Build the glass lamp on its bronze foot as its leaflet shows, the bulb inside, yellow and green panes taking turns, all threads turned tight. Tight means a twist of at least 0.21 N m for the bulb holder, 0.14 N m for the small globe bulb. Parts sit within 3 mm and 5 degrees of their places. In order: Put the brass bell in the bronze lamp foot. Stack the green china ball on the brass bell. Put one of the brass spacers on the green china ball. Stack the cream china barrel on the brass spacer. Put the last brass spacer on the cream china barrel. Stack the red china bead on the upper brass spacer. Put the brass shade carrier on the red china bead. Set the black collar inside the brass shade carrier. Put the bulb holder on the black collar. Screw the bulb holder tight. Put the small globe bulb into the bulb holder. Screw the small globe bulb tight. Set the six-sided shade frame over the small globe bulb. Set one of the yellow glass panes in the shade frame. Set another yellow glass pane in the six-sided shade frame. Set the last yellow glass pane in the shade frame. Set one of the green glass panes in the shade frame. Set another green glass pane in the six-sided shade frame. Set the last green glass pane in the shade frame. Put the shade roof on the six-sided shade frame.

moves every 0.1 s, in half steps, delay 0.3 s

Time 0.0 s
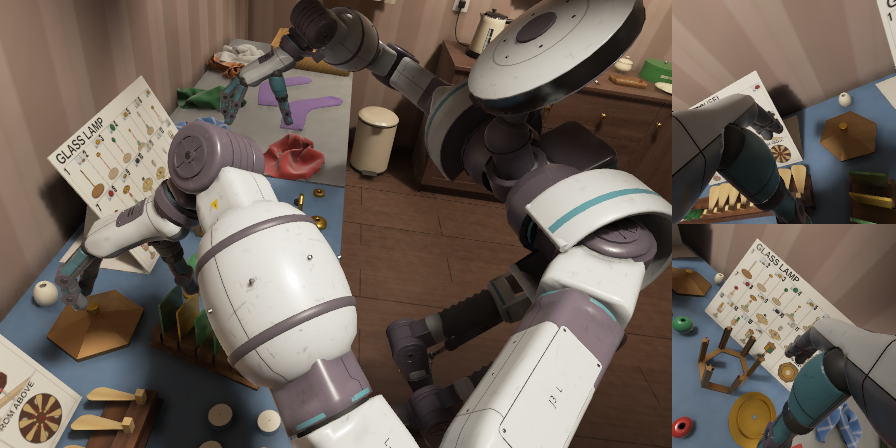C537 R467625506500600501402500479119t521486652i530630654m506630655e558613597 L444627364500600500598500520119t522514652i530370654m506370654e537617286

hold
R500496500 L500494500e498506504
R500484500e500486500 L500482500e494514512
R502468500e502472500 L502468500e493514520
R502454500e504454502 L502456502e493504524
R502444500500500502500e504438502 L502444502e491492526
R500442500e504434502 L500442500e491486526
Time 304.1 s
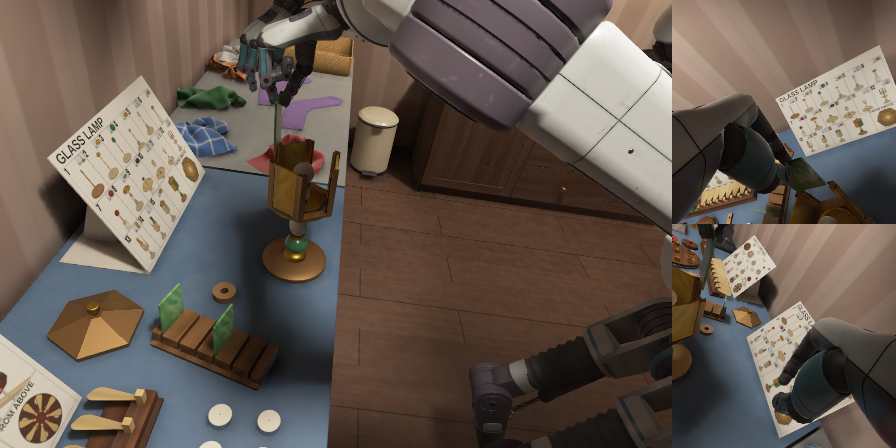C537 R466606511494600494431491429003t521541653i524575655m509554593e593578554 L484584447492600498598509516000t521452653i525434655m509445579e529521338

L493520504500494500500
L495526504500494500500
L499524502t503487496m500499500
L500522500
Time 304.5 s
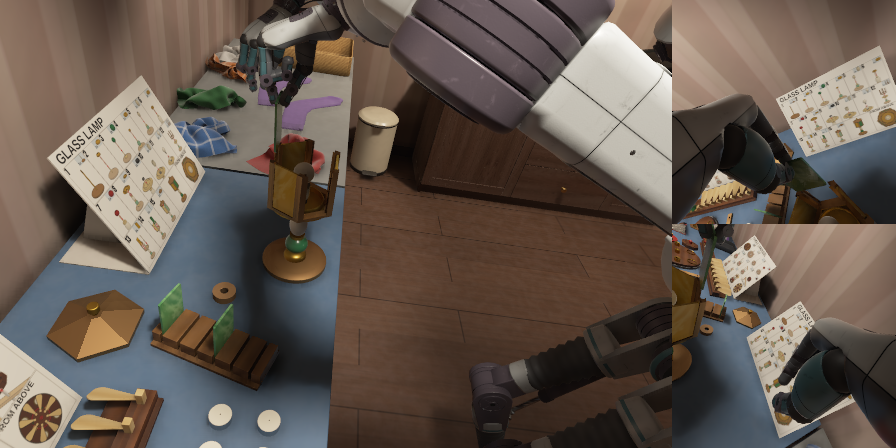C537 R466606511493600494431491429003t521541653i524575655m509554593e593578554 L484585447491600499598509516000t521452653i525434655m509445579e529521338

L500520500
L500512500
hold
hold
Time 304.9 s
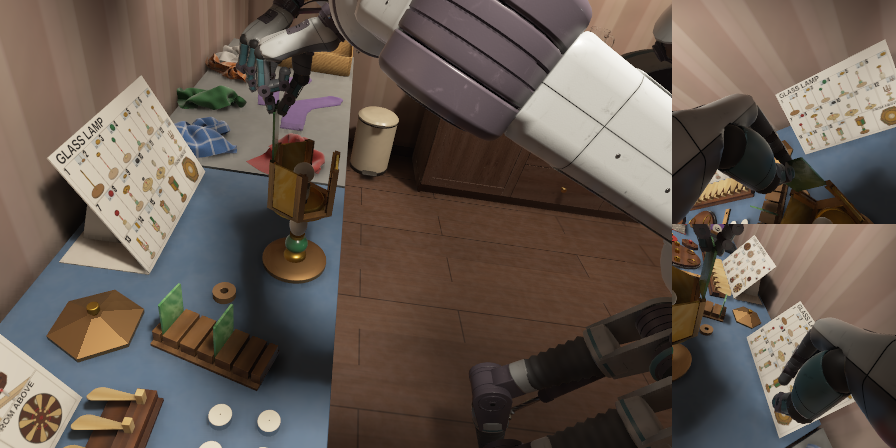C537 R466606511494600494431491429003t521541653i524575655m509554593e593578554 L483590448492600498598509519000t521452653i525434655m509445579e528524339

L502516499501500502500e500500500
L504536499501502504500e497508503
L504552499e493518504
L504558501501502502500
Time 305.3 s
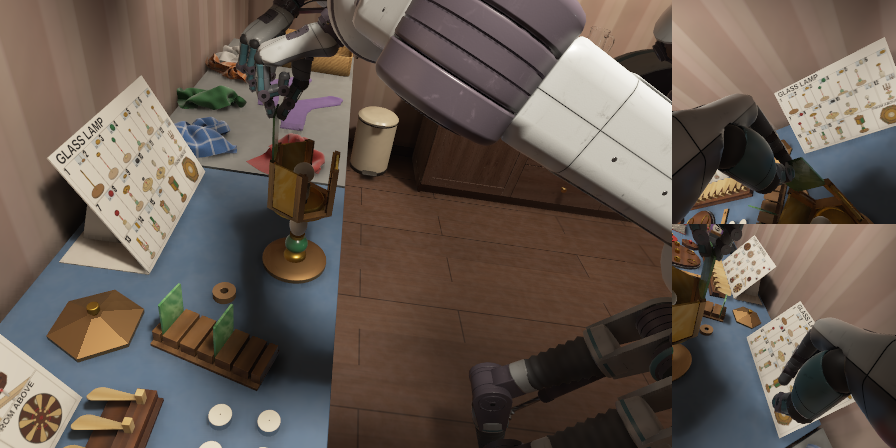C537 R466606511494600494431491429003t521541653i524575655m509554593e593578554 L483591448491600498598509519000t521452653i525434655m509444579e527525340

L502560499501500502500
L502560499
L500552500e492524507
L500544500e494518508
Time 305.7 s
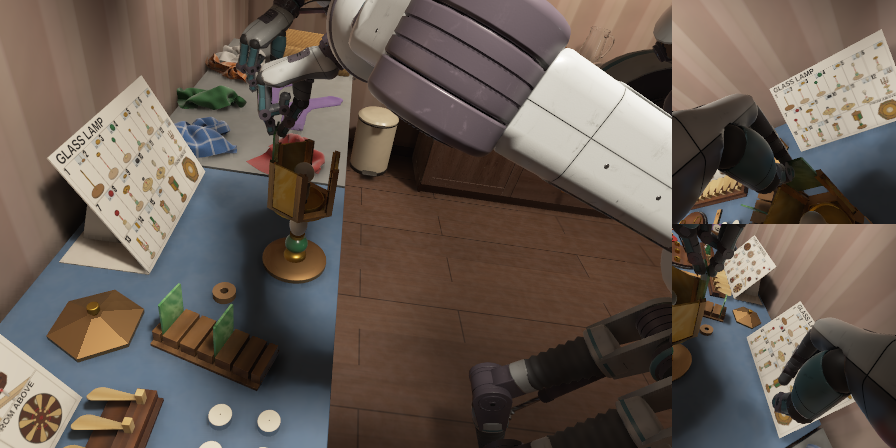C537 R466606511494600494431491429003t521541653i524575655m509554593e593578554 L484602448489599499598511518000t521452653i525434655m509444579e526528340

L500532500
L502524499
hold
L500504500
